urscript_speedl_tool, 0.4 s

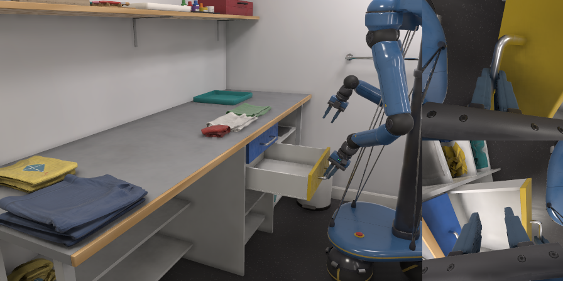R 635 476 1952, -39 90 20, 80 44 -41, 39. L 574 711 1715, -45 86 22, -76 -51 40, 12. Base. Camera 1273, -1 29 96, 100 2 0

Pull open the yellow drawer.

speedl(in_tool([0.000, 0.000, 0.000, 0.00, 0.00, 0.00]), a=5) # right
rq_move(150) # right
speedl(in_tool([0.000, -0.027, -0.015, 0.14, 0.01, 0.01]), a=5) # left
rq_move(234) # left
set_base([0.000, 0.000, 0.000])
